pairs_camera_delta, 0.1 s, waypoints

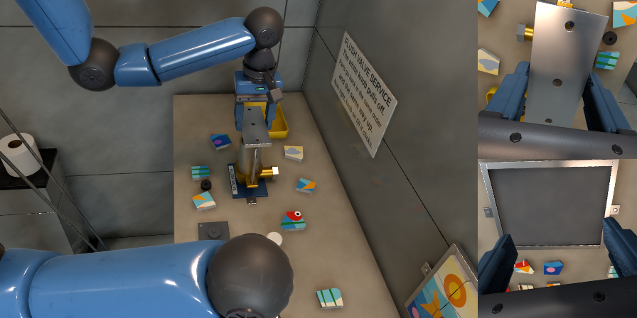R -4 265 482, -6 72 69, -29 -68 68, 94. L 33 -82 855, -6 72 69, -99 5 -14, 59. Base. Camera 722, 6 -72 -69

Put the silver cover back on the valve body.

R: position x=+1 y=+0 z=+0 | L: position x=+0 y=+4 z=+4 rotation rx=-0.4 ry=-0.1 rz=+0.0 grip=-11 | base forward=+0 left=+0 turn_left=+0.0
